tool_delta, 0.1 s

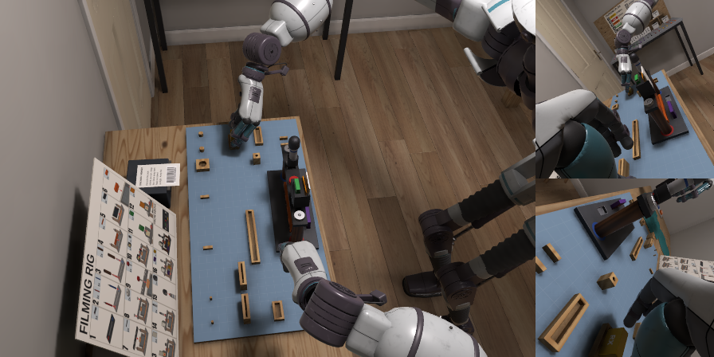R -82 1110 1016, -50 87 -6, 12 0 -99, 32, tips 22 21 153, 22 94 155, 9 54 93. L 77 977 487, -8 98 20, 34 21 -92, 37, tips 21 -29 153, 34 -86 155, 9 -87 154. Base. Camera 1167, 1 79 61, 100 -1 0

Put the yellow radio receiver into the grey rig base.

R507500512500500500495t500506499i500494499m500500499 L500500500500500500499t500500500i500500500 B500500500
